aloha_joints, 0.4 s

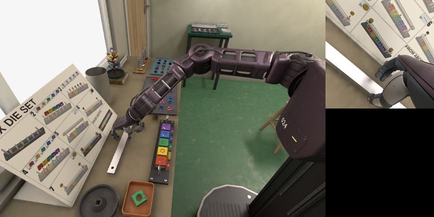R joints 89 21 -118 71 59 -45 73, 644 -80 28, 0 0 -100, 100 -2 0, 34, tips 13 16 104, 20 62 105, 5 63 105, -8 34 55, -18 33 50. Torso joints 605. Camera 444 370 568, 7 -77 -63, -99 -12 3
[1.558, 0.359, -2.052, 1.232, 1.033, -0.785, 1.278, 0.42, 0.013, 0.016, 0.104, 0.020, 0.062, 0.105, 0.005, 0.063, 0.105, -0.008, 0.034, 0.055, -0.018, 0.033, 0.050, 0.605]

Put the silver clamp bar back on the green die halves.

[1.517, 0.345, -2.051, 1.193, 1.008, -0.761, 1.282, 0.13, 0.013, 0.022, 0.105, 0.020, 0.055, 0.105, 0.005, 0.056, 0.105, -0.008, 0.034, 0.055, -0.018, 0.033, 0.051, 0.605]
